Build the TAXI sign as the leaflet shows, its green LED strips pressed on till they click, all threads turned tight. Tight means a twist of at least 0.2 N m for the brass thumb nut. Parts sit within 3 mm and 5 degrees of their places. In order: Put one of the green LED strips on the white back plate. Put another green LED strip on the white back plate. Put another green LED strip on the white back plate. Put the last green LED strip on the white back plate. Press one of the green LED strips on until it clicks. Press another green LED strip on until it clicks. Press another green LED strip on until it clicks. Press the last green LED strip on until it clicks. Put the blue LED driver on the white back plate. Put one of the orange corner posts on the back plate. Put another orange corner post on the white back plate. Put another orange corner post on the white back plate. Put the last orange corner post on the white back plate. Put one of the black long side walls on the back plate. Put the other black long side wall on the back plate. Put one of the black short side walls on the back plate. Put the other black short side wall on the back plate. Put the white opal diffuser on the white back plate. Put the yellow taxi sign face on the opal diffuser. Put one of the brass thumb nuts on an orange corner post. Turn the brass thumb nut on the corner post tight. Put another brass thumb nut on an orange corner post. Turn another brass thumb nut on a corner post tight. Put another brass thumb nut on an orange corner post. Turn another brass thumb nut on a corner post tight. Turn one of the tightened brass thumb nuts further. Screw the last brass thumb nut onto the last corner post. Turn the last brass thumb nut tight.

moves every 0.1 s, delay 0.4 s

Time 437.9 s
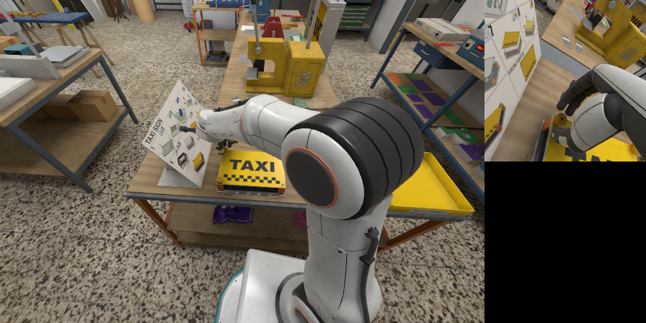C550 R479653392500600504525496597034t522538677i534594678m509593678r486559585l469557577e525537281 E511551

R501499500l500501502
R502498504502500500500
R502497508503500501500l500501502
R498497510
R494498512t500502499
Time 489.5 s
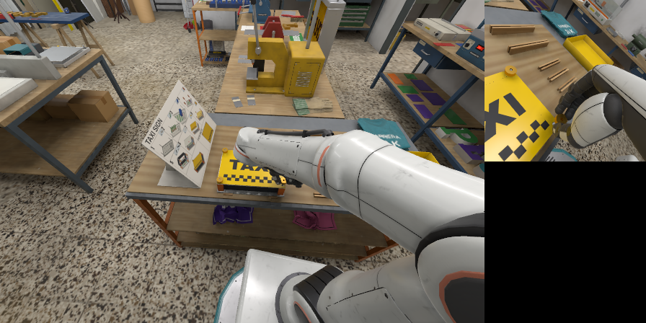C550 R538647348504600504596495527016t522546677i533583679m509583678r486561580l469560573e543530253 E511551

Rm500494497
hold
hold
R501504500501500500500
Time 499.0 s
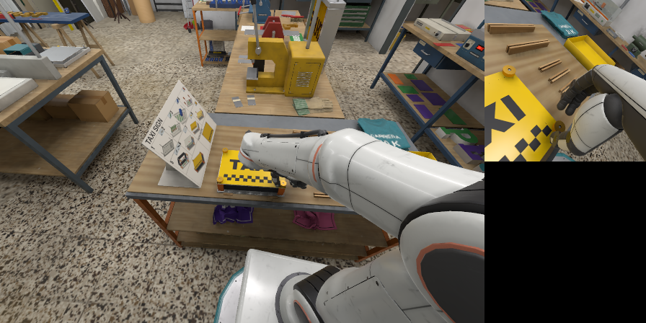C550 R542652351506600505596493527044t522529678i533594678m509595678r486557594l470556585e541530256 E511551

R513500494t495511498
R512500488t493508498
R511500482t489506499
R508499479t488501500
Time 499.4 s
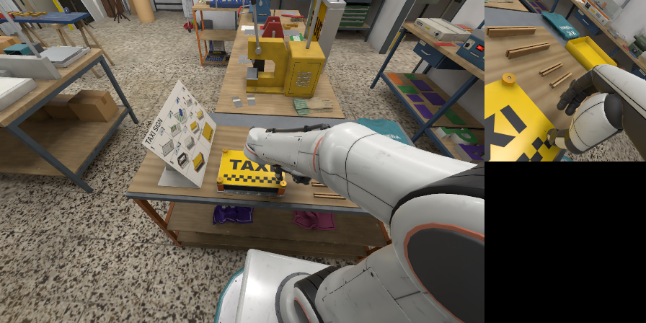C550 R545652354505600505596494527040t529533678i533594678m509595678r486557594l470556585e541530258 E511551

R498499481t495497501
R487500486t501496501
R480500493t503496501
R479500501
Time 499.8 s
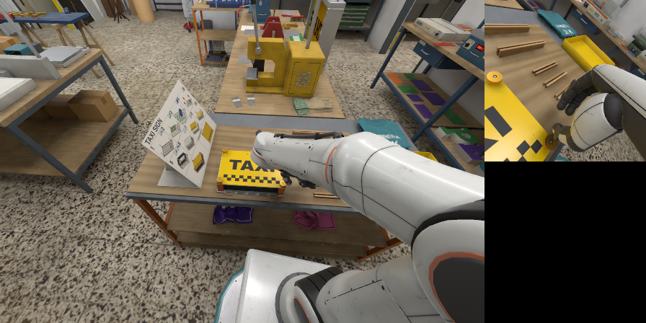C550 R550652349505600505596493527029t521544676i533594678m509595678r486557594l470556585e542530253 E511551

R482500509
R485501514
R491503511496500500500
R496506505493500500500
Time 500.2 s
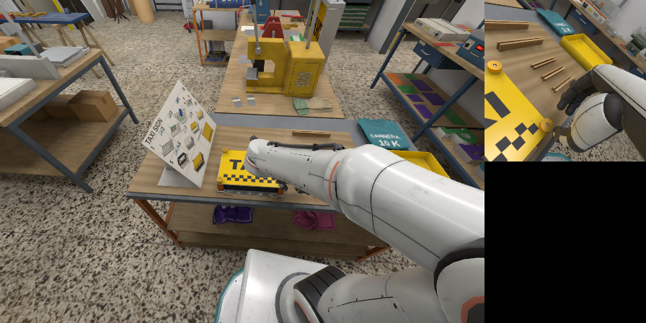C550 R544652344506600505596493527033t521540677i533594678m509595678r486557594l470556585e544530250 E511551

R499504502494500501500
hold
R501503499t501497500
hold
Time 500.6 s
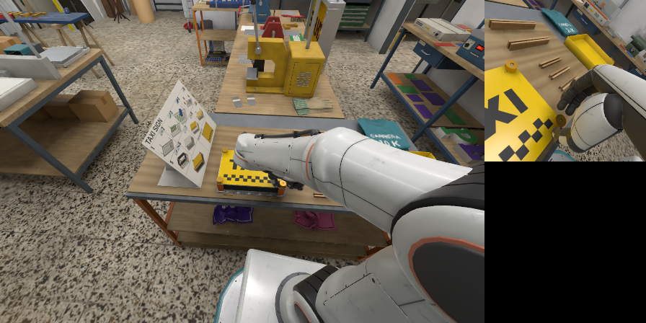C550 R538653348507600501596493527033t521540677i533594678m509595678r486557594l470556585e541530257 E511551

R501501499t502496500
R501489499500498499500t502496501
R501476499501494499500
R500471501501489500500t500500501
R501475503500485500500t499503500i500499500m500498500
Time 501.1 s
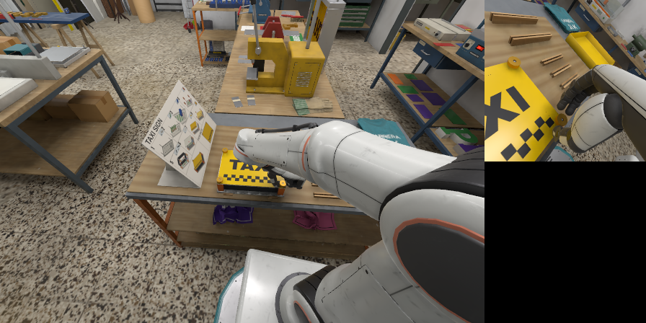C550 R538653349505600497596496528032t521541676i533594678m509595678r486557594l470556585e539530260 E511551

R501484505500483500500t499505499l500500499
R501491507500482500500t499502500l500499500
R501496507500482501500t500504499m500499499l500500499
R501498507501482501500t501509498i500497499m500496498r500501496l500501497
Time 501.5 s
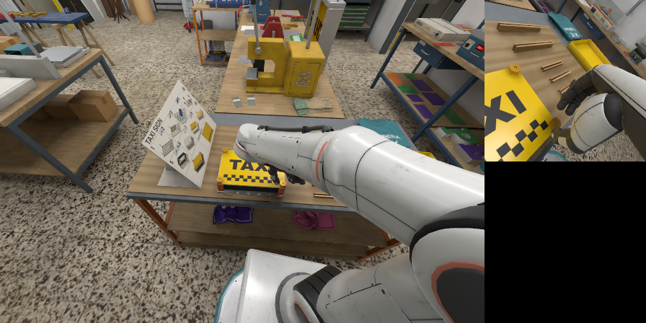C550 R538645349506600498593495536036t522537677i533594678m509595678r486557594l470556585e543530252 E511551

R501499507501481500500t500499500i500500501m500500501r500500501l501500500
R500500507501482500500m500501501r500500502
R500501507501482501500i500501501m500502501l500500502
R501500507501482501500
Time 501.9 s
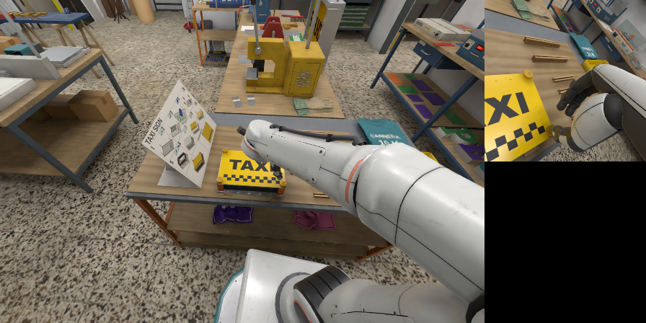C550 R538641352506600499580496560030t521541676i533593678m509592678r486557593l470555584e546530244 E511551

R501500506501482501500
R501500506501482501500
R501500506501482501500
R501501505500482501500
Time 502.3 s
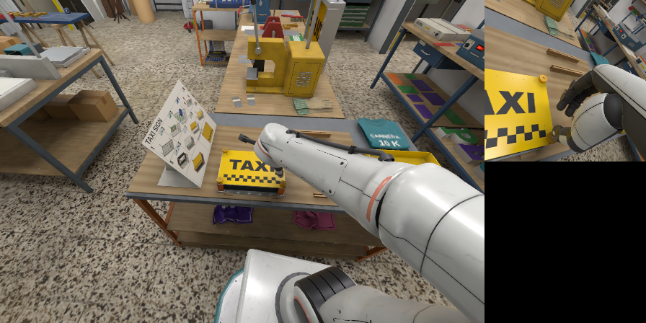C550 R538641355505600501560496580030t521541676i533593678m509592678r486557594l470555584e548531237 E511551

R501501505500483501500
R501500504501484501500
R501500503501485501500
R501500502501487501500
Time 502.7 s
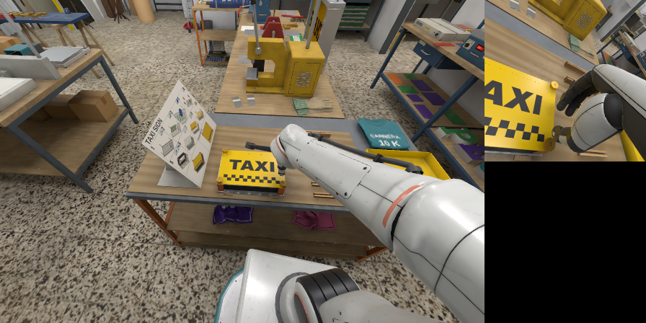C550 R538641358504600502535497594031t521540676i533593678m509592678r486557594l469556585e546532233 E511551

R501500502501488501500
R501500501500487501500
R501500501500488501500
R501500501500488501500
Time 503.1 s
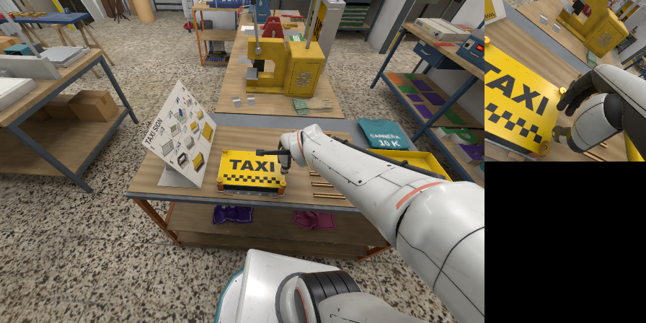C550 R538642360503600502510497599031t521540676i533593678m509592678r486557594l469556585e544532233 E511551

R500501500500487501500
R500500500500486501500
R501500500500484500500
R501500499500483500500
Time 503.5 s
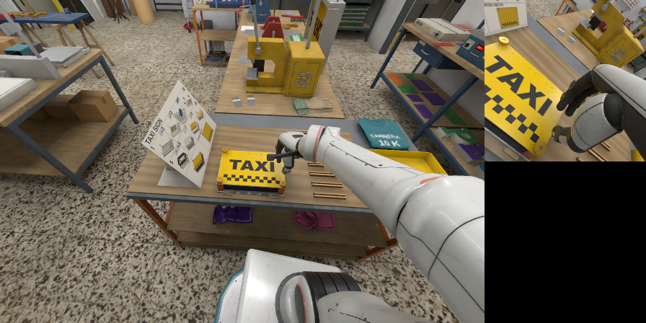C550 R537642361501600503491497600031t521540676i533593678m509592678r486557594l469556585e542532234 E511551

R500500498501482501500
R501500497501481501500
R501501496500481501500
R501501496499482501500
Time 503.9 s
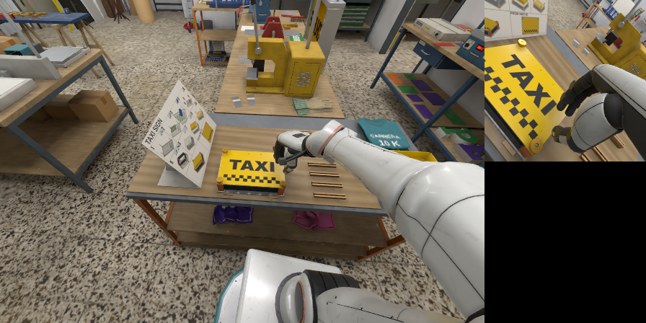C550 R537642361500600503470497595031t521540676i533593678m509592678r486557594l469556585e541531238 E511551

R501501495499482501500
R501501494499481500500
R501501493499481500500
R502501492499482501500
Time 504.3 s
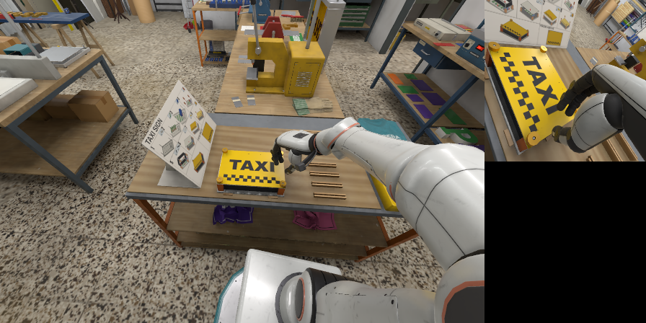C550 R537642360498600504444496583031t521540676i533593678m509592678r486557594l469556585e540530244 E511551

R501502492499482501500
R501501492499482500500
R501501491499481500500
R501501491499481500500
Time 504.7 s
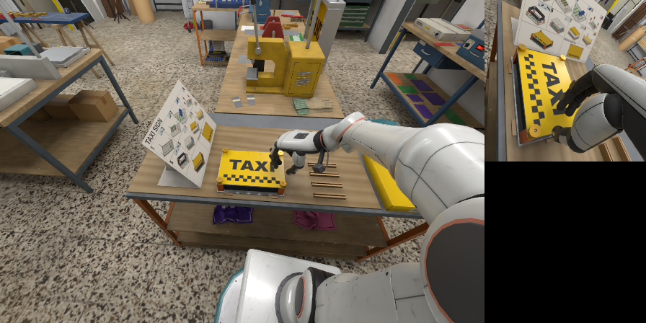C550 R537642358497600503423495564031t521540676i533593678m509592678r486557594l469556585e542530252 E511551

R501501492499481500500
R501502492499482500500
R501503491499481500500
R501503491499481500500
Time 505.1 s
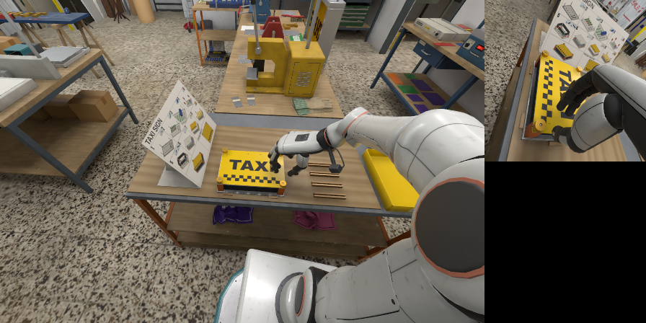C550 R537642354495600502409494541031t521540676i533593678m509592678r486557594l469556585e544530258 E511551

R501506492498483500500
R501512493498485500500
R500516495499489500500
R500516497499494500500
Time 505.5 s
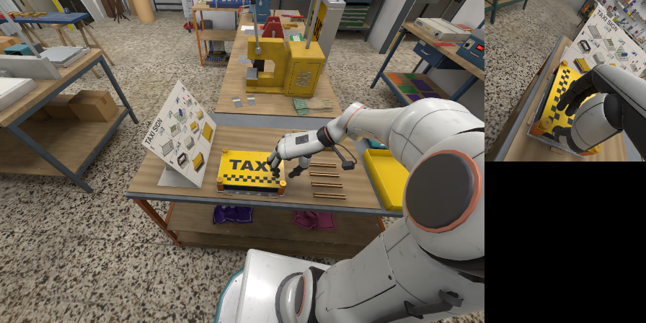C550 R537643351494600502401494513031t521540676i533593678m509592678r486557594l469556585e547531265 E511551

R500515498
R501514499
R501510499
R500504499
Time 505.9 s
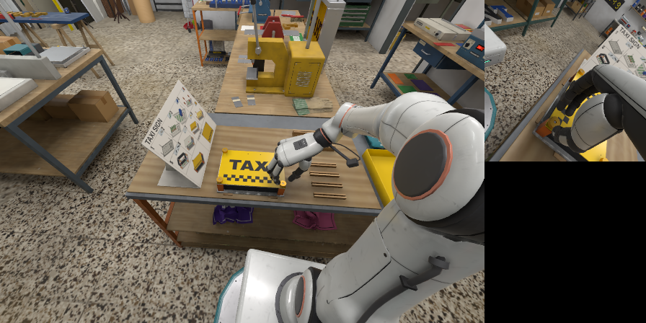C550 R537648348494600499401493491031t521540676i533593678m509592678r486557594l469556585e549532272 E511551

hold
hold
R501500499t500505500i500494500m500495500
hold
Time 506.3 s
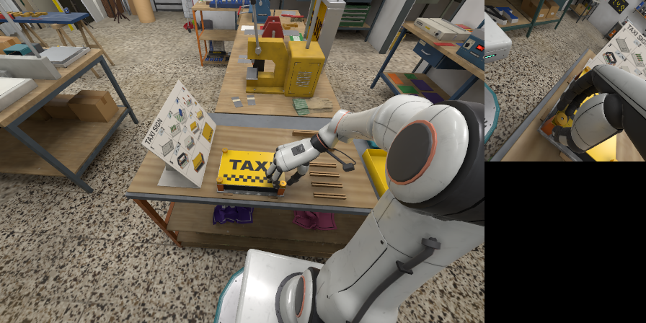C550 R538654348493600498401493489031t521540676i533593678m509592678r486557594l469556585e550533276 E511551

Rt500505500i500493499m500495500
Rt500499500i500493499m500495500
Ri500494500m500495500
Ri500501500m500495500
Rt500505499i500498499m500498499r500500499
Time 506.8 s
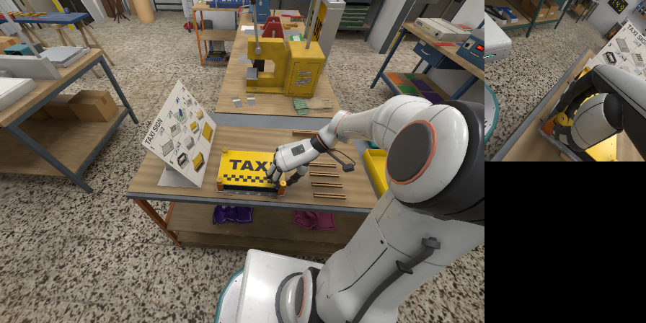C550 R537654348493600498401493489024t521544677i533589679m509589678r486557594l469556585e550533276 E511551

R501501499500501499500t501516496i499493497m499494497r500500496l501500497
R501500499500508499500t502525492i498488496m499489494l501501496
R501500499499517500500t503526491i497487495m499488494r500500496
R501500499499524500500t503522493i498489496m500489495r500500496l501501496
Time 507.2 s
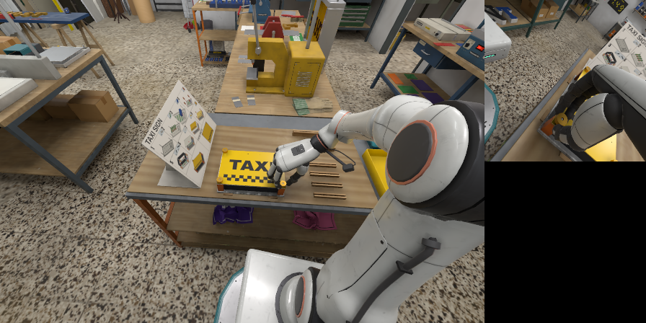C550 R537654348493600498401493489020t521543677i534584678m509584678r486557594l469556585e550533276 E511551

R501499499499529499500t504524492i498488496m500489495r500500496
R501499499499531499500t504525492m499488495r500501496l500501497
R501499499499531499500i497487496m499488495r500501496l500501497
R501499499499531499500r499501496l500501497
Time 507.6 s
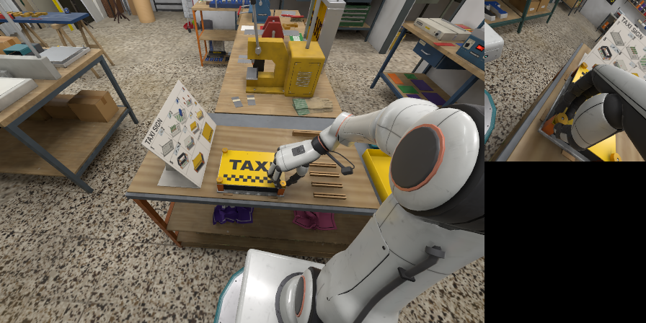C550 R538654348493600498400494502015t520547676i534583677m509583677r486557590l470557581e549533273 E511551

R500500499499530500500
R501500499499527499500r499501497l500501497
R501499499499521499500
R500500499500512499500i497487495r500502498
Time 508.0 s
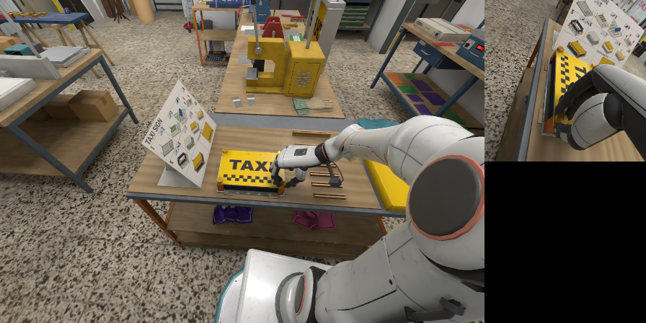C550 R538654348494600498411496546015t521547676i534583678m508583677r486558585l470558577e545530261 E511551

hold
Rt504522493i497489496m500490497r500502499l500500499
R501500500t504524492i497488495m500490496
Rt503519494i498490497m500492497
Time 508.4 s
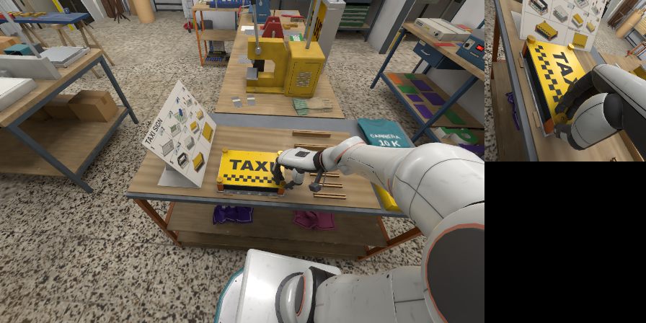C550 R538654348493600498435497576015t521547676i534583678m509583677r486559581l469559573e541530249 E511551

Rt500507498i500496499m500497499r500499500
Rt499500500i501500500m500501500l500500501
Rt499499500i500501500m500502500
Rt500499500i499502500m500502500
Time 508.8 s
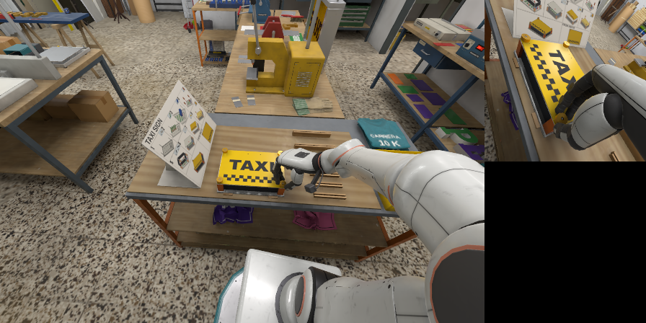C550 R538654348494600499438497579015t521546676i534583678m509582677r486561580l469559572e541530247 E511551

Rt500498500i499502500m500502500l501500500
Rt500496500i500506500m500506500r500499502l501499502
Ri500507500m500507501
Rt501499500i499508500m500507501r500498508l502497505
Rm500505501r500499506l502497505
Ri500501500m500505501l501497505
Ri500498500r500500503l500500506
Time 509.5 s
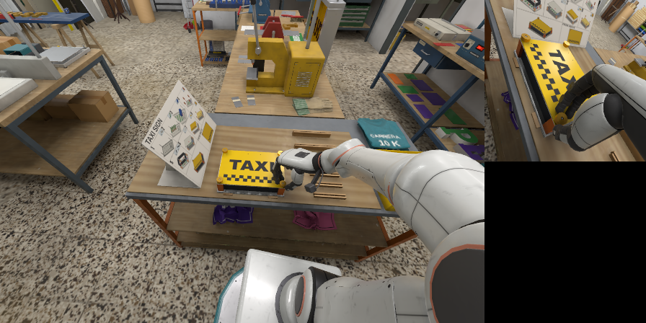C550 R538654348494600498438498579023t521543676i534587678m509587677r486559580l469559573e541530247 E511551

Rr500500503
Rm500502501r500500503l501500502
Rm500502502r500500503l501500501
R500500500500498500500m500501502r500500503
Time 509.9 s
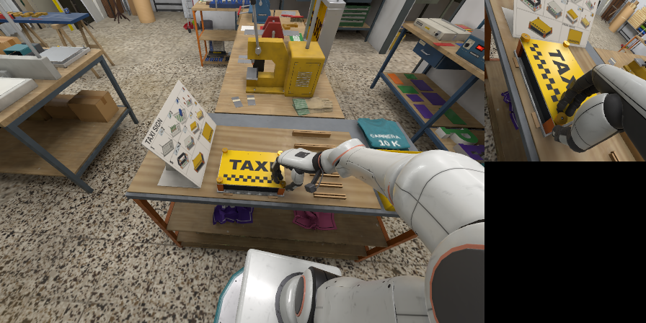C550 R538654348494600498438498579031t521541676i533594678m509592677r486558588l470555579e540530247 E511551

R500500500501487500500l500500501
R500501499501474500500
R500501500502463501500
R500501500502456501500m501500500
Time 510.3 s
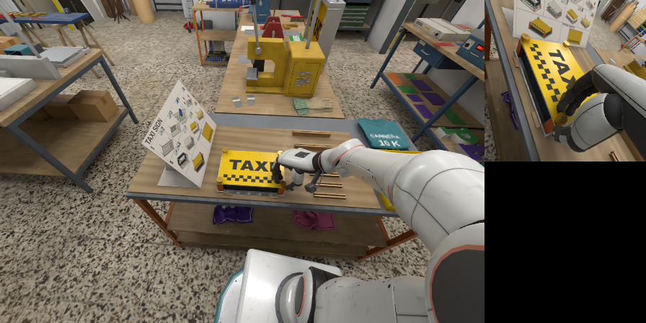C550 R538654348494600498438498579030t521541676i533592678m509593677r486558591l470555584e540530247 E511551

R500502500502453501500
R500501500501454501500
R500501500501459501500
R500501501500467501500t500502500i500498500m500496500
